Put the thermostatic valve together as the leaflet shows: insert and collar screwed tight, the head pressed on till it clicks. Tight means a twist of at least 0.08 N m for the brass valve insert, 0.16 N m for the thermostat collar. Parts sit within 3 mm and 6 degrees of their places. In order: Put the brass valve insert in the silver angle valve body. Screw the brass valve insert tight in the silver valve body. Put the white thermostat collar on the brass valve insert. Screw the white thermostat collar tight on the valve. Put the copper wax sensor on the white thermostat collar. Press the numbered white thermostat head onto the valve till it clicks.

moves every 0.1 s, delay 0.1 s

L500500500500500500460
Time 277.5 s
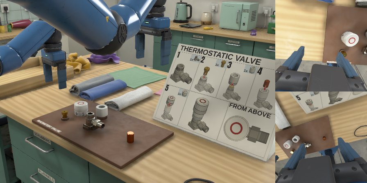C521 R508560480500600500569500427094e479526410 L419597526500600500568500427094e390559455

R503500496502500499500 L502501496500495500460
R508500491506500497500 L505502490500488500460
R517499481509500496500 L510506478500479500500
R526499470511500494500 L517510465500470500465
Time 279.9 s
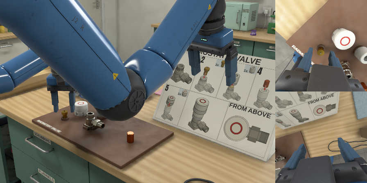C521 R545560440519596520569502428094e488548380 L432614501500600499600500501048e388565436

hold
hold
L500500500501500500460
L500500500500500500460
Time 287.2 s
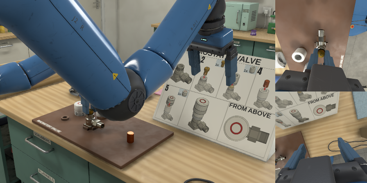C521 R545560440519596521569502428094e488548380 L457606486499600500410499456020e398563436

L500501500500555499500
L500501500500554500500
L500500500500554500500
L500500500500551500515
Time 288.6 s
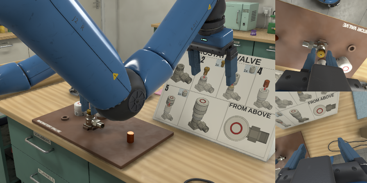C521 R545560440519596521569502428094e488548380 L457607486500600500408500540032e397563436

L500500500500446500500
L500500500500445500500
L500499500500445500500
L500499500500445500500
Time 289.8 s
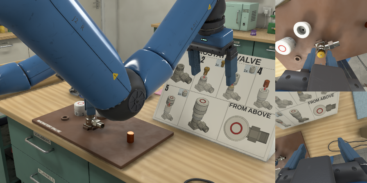C521 R545560440519596521569502428094e488548380 L457606487500600500550500413032e397563436

L500500500500446500500
L500500500500446500500
L500500499500445500500
L500500499500445500500
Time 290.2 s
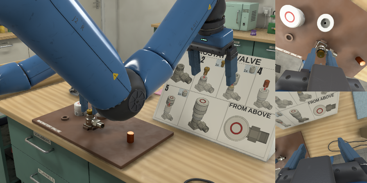C521 R546560440519596521569502428094e488548380 L457607487500600500598500479032e397563436

L499499500500445500500
L499499500500445500500
L500500500500445500500
L500500500500445500500
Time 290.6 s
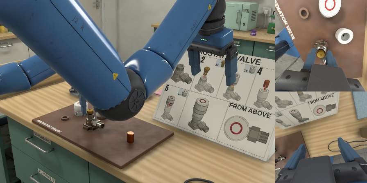C521 R546560440519596521569502428094e488548380 L457606487500600500581500559032e397563436

L500500500500446500500
L500499500501446500500
L500499500501445500500
L500500499500445499500
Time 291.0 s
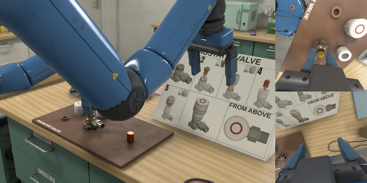C521 R546560440519596521569502428094e488548380 L457606487500600500511500599032e398563436

L500500500500449499468
L500500500500468500500
hold
hold
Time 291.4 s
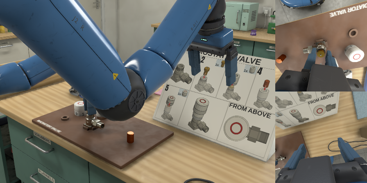C521 R545560440519596521569502428094e488548380 L457607487500600500453500588021e397563436

L499500500500504500500
L499500500500523500500
L499500500500544500500
L500500500500553500500
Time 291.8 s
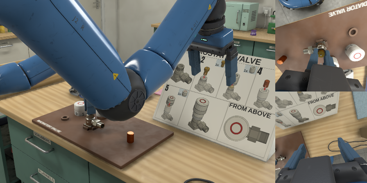C521 R546560440519596521569502428094e488548380 L457607487500600500476500597020e397563436

L500500500500555500500
L499500500500555500500
L499500500500555500500
L500500501500554501500
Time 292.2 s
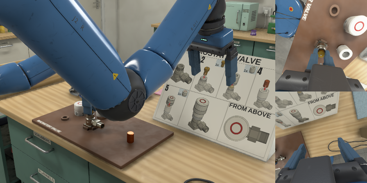C521 R546560440519596521569502428094e488548380 L457607486500600500556500583020e397563436

L500500501500555501500
L500500501500555500500
L500500501500555500500
L500500501500555500500
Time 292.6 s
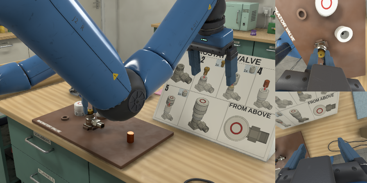C521 R545560440519596521569502428094e488548380 L457607486500600500599500514020e398563436

L500500501501555500500
L500500501501555500500
L500500501500555500500
L500500501500555500500
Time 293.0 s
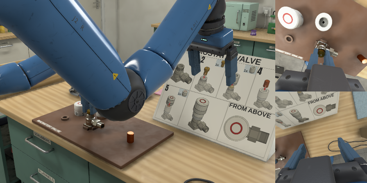C521 R545560440519596521569502428094e488548380 L457607486500600500577500436020e397563436

L500500500500554500500
L500500500500554500500
L501500500500555500500
L501500500500555500500
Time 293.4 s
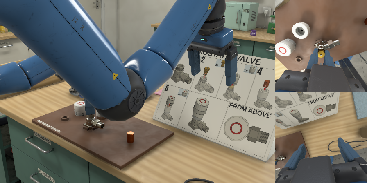C521 R545560440519596521569502428094e488548380 L457607486500600500505500400020e397563436

L500500500500555500500
L500500500500555499500
L500500500500555499500
L500500500500555500500
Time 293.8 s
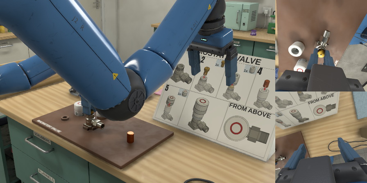C521 R545560440519596521569502428094e488548380 L457607487500600500429500430020e397563436

L500500500500555500500
L500500500500555500500
L500500500500555500500
L500500499500555500500
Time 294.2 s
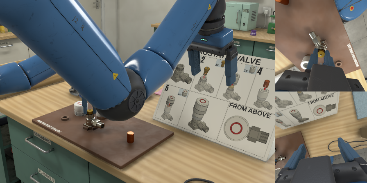C521 R546560440519596521569502428094e488548380 L457607487500600500400500506020e398563436

L500500499500551500514
L500500500500532500512
hold
hold
